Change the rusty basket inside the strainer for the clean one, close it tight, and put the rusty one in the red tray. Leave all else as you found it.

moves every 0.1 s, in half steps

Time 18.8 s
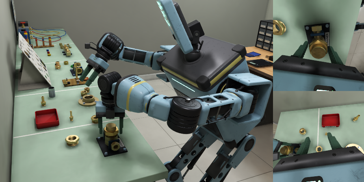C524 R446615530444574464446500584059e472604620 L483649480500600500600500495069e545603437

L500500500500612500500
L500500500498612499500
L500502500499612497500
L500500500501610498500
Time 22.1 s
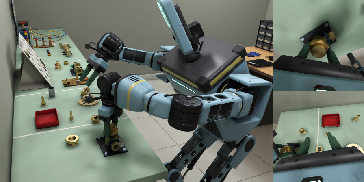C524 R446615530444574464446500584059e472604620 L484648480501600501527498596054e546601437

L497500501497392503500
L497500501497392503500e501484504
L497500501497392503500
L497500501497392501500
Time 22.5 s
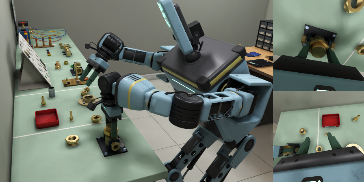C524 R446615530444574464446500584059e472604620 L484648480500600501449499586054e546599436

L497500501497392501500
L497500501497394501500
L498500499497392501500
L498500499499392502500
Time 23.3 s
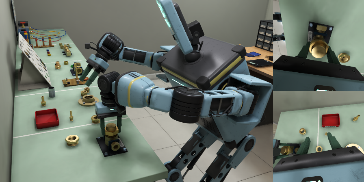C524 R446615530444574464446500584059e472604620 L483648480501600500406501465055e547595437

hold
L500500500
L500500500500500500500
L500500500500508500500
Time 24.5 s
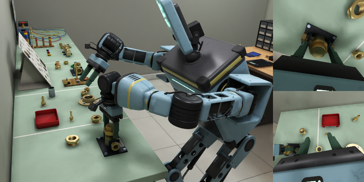C524 R446615530444574464446500584059e472604620 L483648480500600500455500589069e546599437

L500500500500612500500
L500500500500610500500e501502498
L500500500501610498500
L499500502499612497500
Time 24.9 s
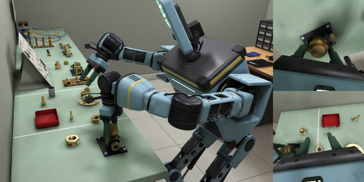C524 R446615530444574464446500584059e472604620 L483648480500600500537500593069e546600437

L500502500500610500500
L500500500500610500500
L501500498500612500500
L500500500501612498500
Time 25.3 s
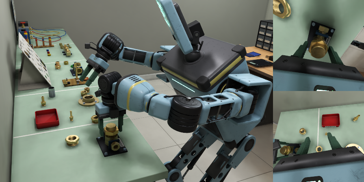C524 R446615530444574464446500584059e472604620 L483648480500600500593500536069e546602436

L500500500499612497500
L499500502498610499500
L500500500500610500500
L500500500501612498500
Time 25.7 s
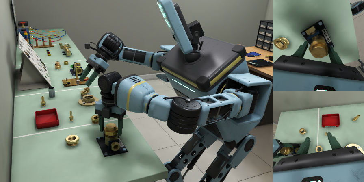C524 R446615530444574464446500584059e472604620 L483648480500600500589500455069e545603437

L500500500501612498500
L500500500499610497500
L501500498498612499500
L500500500500610500500e500494500
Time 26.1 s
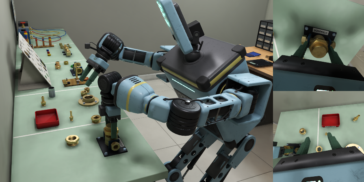C524 R446615530444574464446500584059e472604620 L483648480500600500527500404069e545605437

L500500500500592500500
L500500500500568500500
L500500500501538498500
L500500500
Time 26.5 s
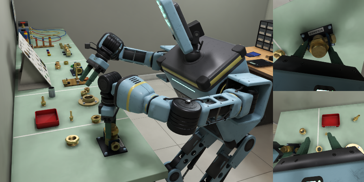C524 R446615530444574464446500584059e472604620 L483648480500600500485500401069e545604436

hold
L500500500500500500471
L500500500
hold
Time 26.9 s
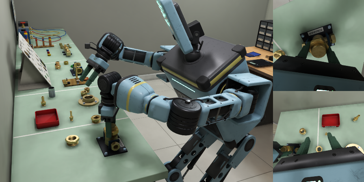C524 R446615530444574464446500584059e472604620 L483648480500600500485500401054e545604437

hold
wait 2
L501500503500452500500
L501500503499406502500
L501500503499390502500
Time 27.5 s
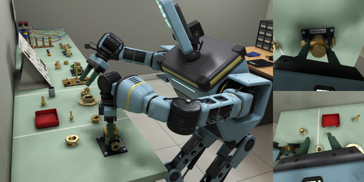C524 R446615530444574464446500584059e472604620 L483648480500600500519500402054e545604437

L501500503499390502500
L501500503499388502500
L501500504501386503500
L501500504501388503500e500494500
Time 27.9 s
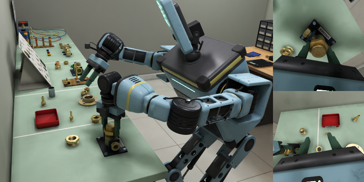C524 R446615530444574464446500584059e472604620 L483648479500600500585499448054e545604437

L501500504501388503500
L499500504501388503500
L499500504501388504500
L499500504499388504500e505488497
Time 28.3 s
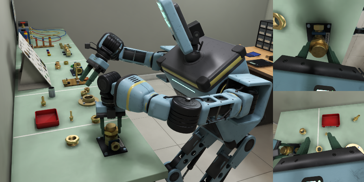C524 R446615530444574464446500584059e472604620 L484648479501600500596499527054e545603437

L499500504499388504500
L499500504499386504500
L497500503499386504500
L497500503499386504500
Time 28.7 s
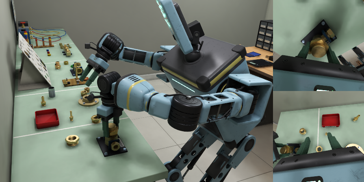C524 R446615530444574464446500584059e472604620 L484648480501600501544499590054e546601437

L497500501497388503500
L497500501497388503500e500486500
L497500501497388503500
L497500501497386501500
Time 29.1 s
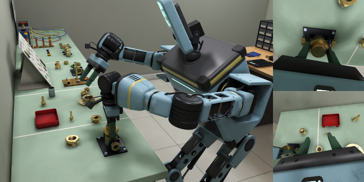C524 R446615530444574464446500584059e472604620 L484648480500600501464499593054e546599436

L497500501497386501500
L497500501497388501500
L498500499497388501500e501484504
L498500499499388502500
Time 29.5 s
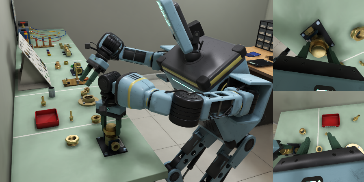C524 R446615530444574464446500584059e472604620 L484648480500600500406500535054e546597437

L498500499499394502500
L498500499499428502500
L498500499499466502515
L498500499499488502500
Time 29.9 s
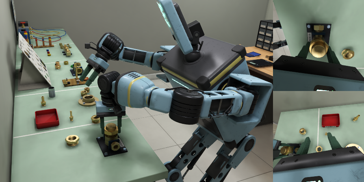C524 R446615530444574464446500584059e472604620 L483648480500600500402500481059e546596437

hold
hold
L500500500500508500500
L500500500500546500500
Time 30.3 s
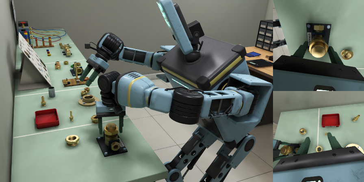C524 R446615530444574464446500584059e472604620 L483648480500600500402500482069e546596437

L500500500501588498500
L502500501499606497500
L500500500498610499500
L500500500500612500500
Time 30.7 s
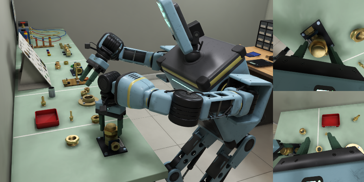C524 R446615530444574464446500584059e472604620 L483648480500600500414500552069e546598437

L500500500501612498500
L500500500501612498500e500504500
L500502500500610500500
L500500500500610500500
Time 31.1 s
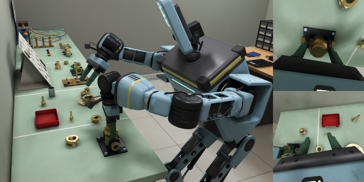C524 R446615530444574464446500584059e472604620 L483648480500600500481500598069e546599437

L500500500498610499500
L499500502498612499500
L499500502501612498500
L500500500501610498500
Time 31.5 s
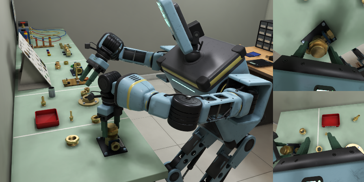C524 R446615530444574464446500584059e472604620 L483648480500600500560500580069e546601437

L501500498500610500500
L500500500500610500500
L500500500499612497500
L500500500499612497500
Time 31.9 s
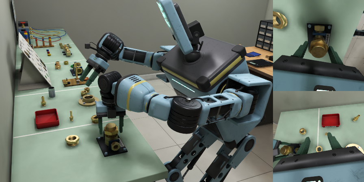C524 R446615530444574464446500584059e472604620 L483648480500600500599500510069e545603437

L500500500500612500500e497498501
L500500500500610500500
L500500500500604500500
L500500500501568498500
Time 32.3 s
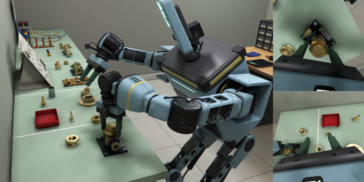C524 R446615530444574464446500584059e472604620 L483648480499600500576500435069e546603436

L500500500501530498500
L500500500500510500500
hold
hold
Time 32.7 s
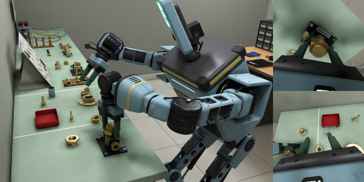C524 R446615530444574464446500584059e472604620 L483648480500600500566500425069e545604436

L500500500500498500471
hold
hold
L499500502
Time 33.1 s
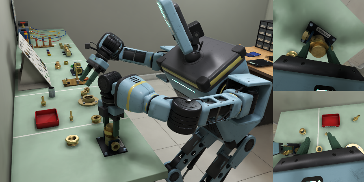C524 R446615530444574464446500584059e472604620 L484648480500600500566500425054e545604436

hold
hold
L499500502500456500500
L499500502499412502500
L499500502499396502500
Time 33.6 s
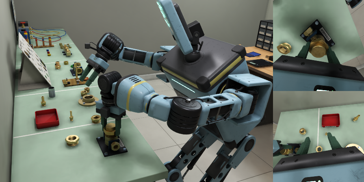C524 R446615530444574464446500584059e472604620 L484648480500600500591500459054e545603437

L499500502499392502500
L499500502499394502500e499490502
L499500502499392502500
L499500502499392502500
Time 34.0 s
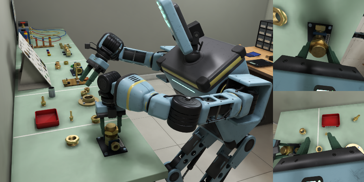C524 R446615530444574464446500584059e472604620 L484648480501600500593499537054e545602437

L499500502499394504500
L499500502499394504500
L499500502499392504500
L499500502499392504500e503484499
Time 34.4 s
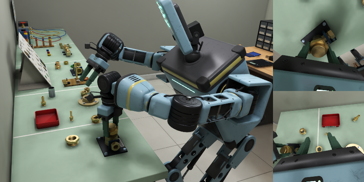C524 R446615530444574464446500584059e472604620 L484648480500600501539499592054e546601437

L499500502497394501500
L499498502497394501500
L499498502497394501500
L499498502497394501500
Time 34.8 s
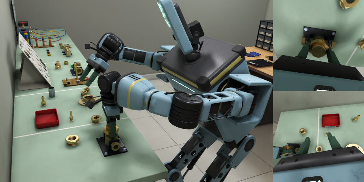C524 R446615530444574464446500584059e472604620 L484648480500600501461499592054e546599437

L499496502497394501500
L499496502499394502500
L499496502499402502500
L499496502500438500500
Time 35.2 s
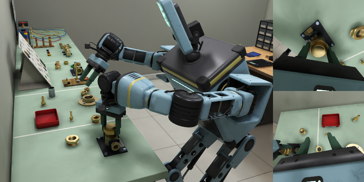C524 R446615530444574464446500584059e472604620 L483647480500600500409500542054e546598437

L499496502500478500500
hold
hold
L499502502
L499502502500502500510
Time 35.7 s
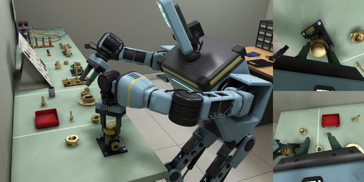C524 R446615530444574464446500584059e472604620 L483647480500600500408500538054e546597437

L499502502500502500506
hold
hold
L501500498
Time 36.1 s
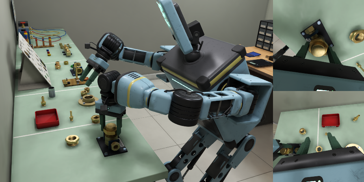C524 R446615530444574464446500584059e472604620 L483648480500600500408500539060e546597437

L501490498
L500478500
L498474499
L500478500
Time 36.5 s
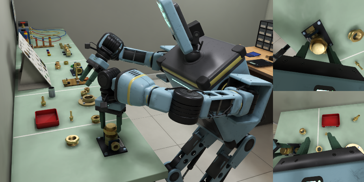C524 R446615530444574464446500584059e472604620 L483644480500600500408500539060e546596438

L500486500
hold
hold
L500500500500498500468
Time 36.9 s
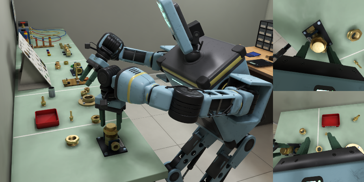C524 R446615530444574464446500584059e472604620 L483642480500600500408500539060e546595438

hold
hold
hold
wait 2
L500482500
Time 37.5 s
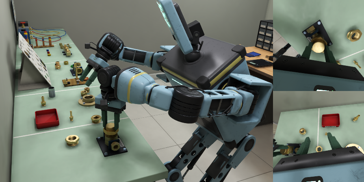C524 R446615530444574464446500584059e472604620 L483642480500600500408500538040e546595438

L500460500e502474507
L498444499e503468509
L496440492e505466510
L491444470500494500500e505474506
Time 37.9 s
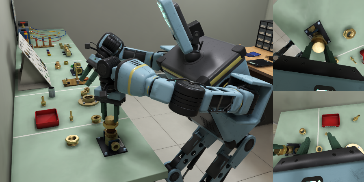C524 R446615530444574464446500584059e472604620 L483632479500600500408500538040e547589439

R503500497500500500496 L481452441500488500500
R513504485502496501500 L473474418500484500500
R524510472503492499500 L469492404500484500500
R539516456501486498500 L469500400500482500500
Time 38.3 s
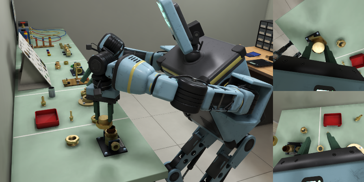C524 R449616527445575463444500583055e472604618 L478626463501600500404500529040e548587439

R554522442501482498500 L468500402499482502500
R563524434501480498500 L469498406497482501500
R567526429501478498500e491502441 L471498413497484501500
R567526429503478499500e493498441 L479500435498488499500
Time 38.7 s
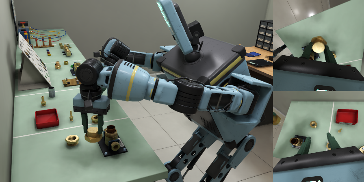C524 R462621513452575455432500573055e469605607 L471626443500600501401500515040e545589442

R568524429503476499500 L487498456498492499500
R569522427501476498500 L492496479
R569528427501478498500 L497502495500498500500
R563524432500480500500
